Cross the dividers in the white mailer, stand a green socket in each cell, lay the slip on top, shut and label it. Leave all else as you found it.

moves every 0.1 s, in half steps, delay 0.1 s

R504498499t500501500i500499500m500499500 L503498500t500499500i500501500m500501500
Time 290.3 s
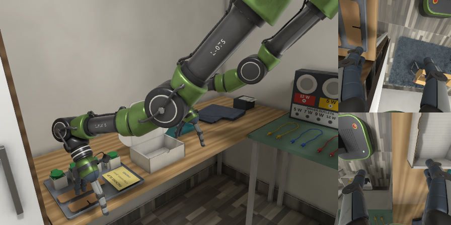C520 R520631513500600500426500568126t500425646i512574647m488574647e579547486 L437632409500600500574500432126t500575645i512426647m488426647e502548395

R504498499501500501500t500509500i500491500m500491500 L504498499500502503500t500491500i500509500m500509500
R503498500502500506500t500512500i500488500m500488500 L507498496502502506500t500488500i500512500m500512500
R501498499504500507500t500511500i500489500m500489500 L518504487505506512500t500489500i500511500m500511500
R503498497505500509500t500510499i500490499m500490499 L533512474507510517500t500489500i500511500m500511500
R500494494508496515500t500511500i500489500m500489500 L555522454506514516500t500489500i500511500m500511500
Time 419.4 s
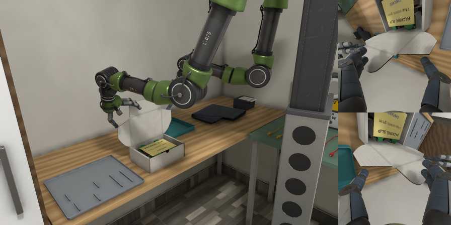C520 R489602554440574470462440430118t500432646i512567647m488567647e594561526 L449602517535574558427560468118t500568646i512433647m488433647e516555446

R496504466472558466500 L535504501463442477500
R500504455473542479500 L547504499476458476500
R500500452475528493500 L550500496490472477500
R502498460t500502500 L540500497500486482500t500498501
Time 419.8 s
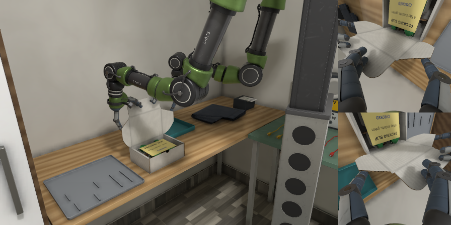C520 R488603549445580476434441454119t500430645i512567647m488567647e589560527 L453603517528580553448559438120t500570645i512433647m488433647e518555448

R501498477490506504500 L524498497
R501498489t500503500 Lt500497501
Rt500503501
Rt500504501 Lt500497501
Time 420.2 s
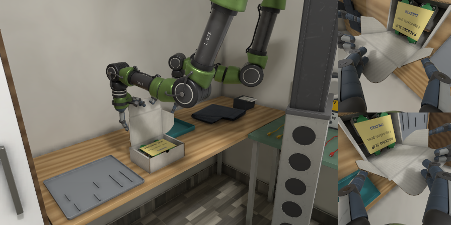C520 R488603545443578474433438460119t500430645i512567647m488567647e590560526 L457603517530578554454562436119t500569645i512433647m488434647e519555448

Lt500497501m500499499
R503496497497502505500 L504498499506500498500
R506494498494502514500 L504494496513498491500t500497501
R509490498487504525500t500504502 L503490492524498484500m500498500
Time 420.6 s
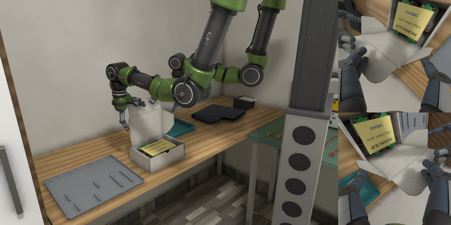C520 R488603545442577474434437461119t500431645i512567647m488567647e591561526 L457603517531578555455563437118t500569645i512433647m488434646e519555447

R513488497481504536500 L505486488533496476500t500496501
R514486501474508539500 L502486487537490470500m500499500
R512486505464516537500 L496486490535484461500m500501500
R506488513456526531500t500504501 L489490496527474452500
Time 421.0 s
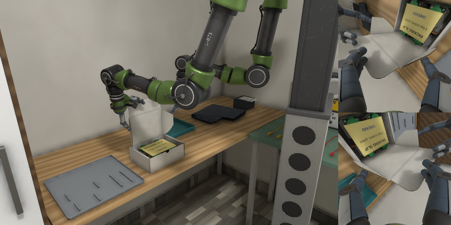C520 R489601545429563468445422470118t500432646i512567647m488567647e600562524 L458601516538563568465577447119t500568645i512433647m488432646e517556444

R500492518448536522500 L481492503516464446500
R493498519450540507500 L480496510502460451500
R485502516458540489500 L485500516485460459500
R478504509475530472500 L494504524470470478500
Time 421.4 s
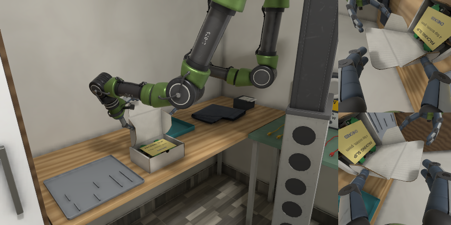C520 R489600548417547468451413501117t500433646i512567647m488567647e601562523 L455600517539547580497587450118t500568646i512433647m488433646e511554444

R473506500492518461500 L505506527459482496500
R472508490508506455500t500502500 L515508529455496513500
R473508484518498454500 L520508528456502523500
R484510476523490466500 L526510514470510527500t500498500
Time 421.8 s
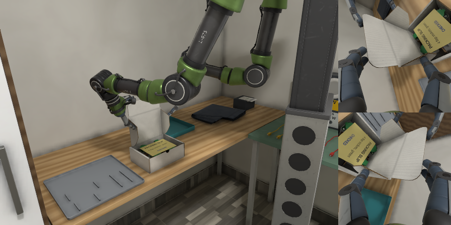C520 R485601548425561474435425511117t500433646i512569646m488567647e592561528 L455601521532561572505575434118t500567646i512432646m488433646e511552449

R503512468526480487500 L533512495491518526500
R522516459525474510500t500501501 L541516474513526523500
R535518453525468526500i500498501 L545518460528530523500t500499501
R541522453524468533500 L545520455534532520500
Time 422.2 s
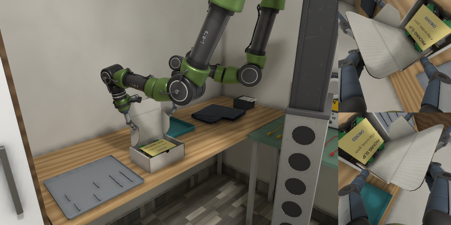C520 R485604543432569476430429494117t500433646i512568646m488567647e594561526 L459603520530570565488571430117t500567645i512432647m488433646e518556446

R544524453523468535500t500501501 L542524454539532519500
R542530457522466534500t500501500 L539530457536534519500
R539532460521464532500 L537534457533536519500t500499500
R539536463521462527500i500497501 L535536458529536517500i500501500
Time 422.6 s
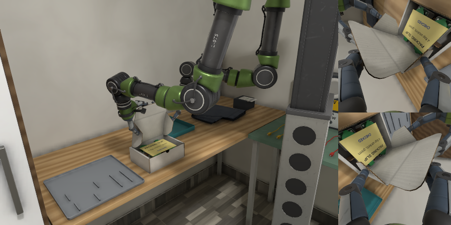C520 R492607536425560471446420473118t500432646i512568647m488567647e607562521 L466607513535560572469580449118t500568646i512432647m488433646e528559438

R539536463520462522500 L534536460524538518500
R539538466520460517500 L532538461519540518500
R539540468519460512500i500497500 L531540459514540519500i500501500
R537538472519462507500 L525538462509538519500
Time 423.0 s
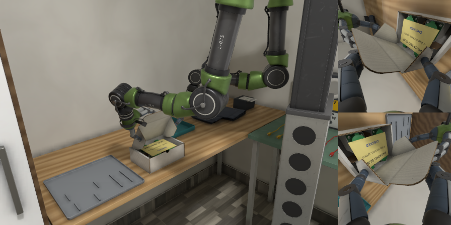C520 R497613530426555461463419455118t500432645i512567647m488567647e615561518 L471613506545555571452581467118t500568645i512433646m488433646e532560435

R535534479518466503500 L520534466503534519500
R528526486513474499500 L512526474499526514500
R520516493509482498500i500499500 L508516482498518510500
Rt500499500 L504508489t500501500
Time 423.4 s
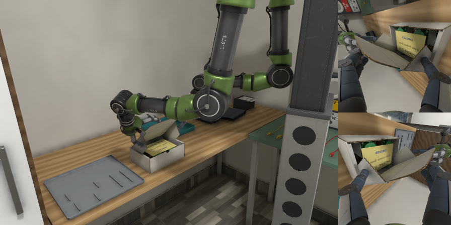C520 R502618527433558454473423442116t500433646i512566647m488567647e617561518 L474618501552558563440577479117t500567646i512433646m488433646e534561434

R506504498 Lt500501500
Ri500500501
hold
Li500501501
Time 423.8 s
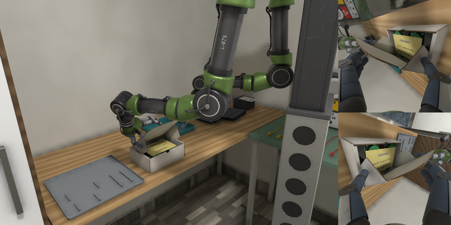C520 R503619527434559453475424441118t500432646i512567647m488567647e617561518 L474619500552559561438576480118t500568646i512433646m488433646e534561434

hold
hold
R505494503 L503502503493508501500
R507490507 L502504506484516500500
R509484516501498499500i500500499 L502508511476524503500
